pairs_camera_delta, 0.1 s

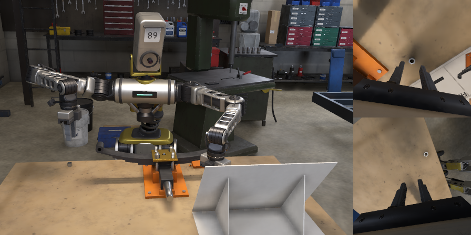R -434 77 1367, -4 94 33, 13 -32 94, 30. L 140 262 1271, -4 94 33, 71 26 -66, 40. Base. Camera 720, 3 -94 -33

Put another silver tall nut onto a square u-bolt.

R: position x=+0 y=+0 z=+0 | L: position x=+0 y=+12 z=+6 grip=-8 | base forward=+0 left=+0 turn_left=+0.0
